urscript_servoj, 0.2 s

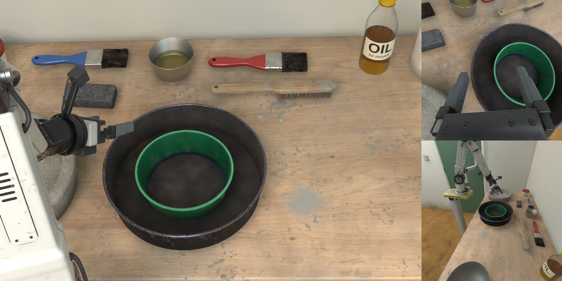R joints -16 14 142 -109 43 -48, 495 -18 170, 66 -48 -58, -41 -87 26, 68. Camera -230 -249 1044, 62 4 -79, 2 -100 -4
servoj([-0.2722, 0.2419, 2.4743, -1.8977, 0.7435, -0.8300])
rq_move(0)

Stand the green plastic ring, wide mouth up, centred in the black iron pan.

halt
